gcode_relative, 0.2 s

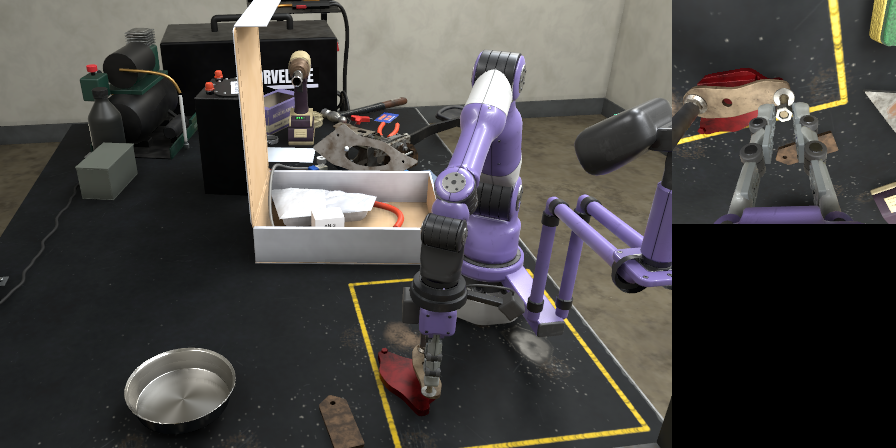R 168 254 83, 0 0 -100, 24 97 0, 14. Camera 385 883 658, -12 -87 -48, -99 14 0

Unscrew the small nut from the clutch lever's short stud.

G91 G1 X0.0 Y0.0 Z0.0 A0.0 B0.0 C13.1 S24.3
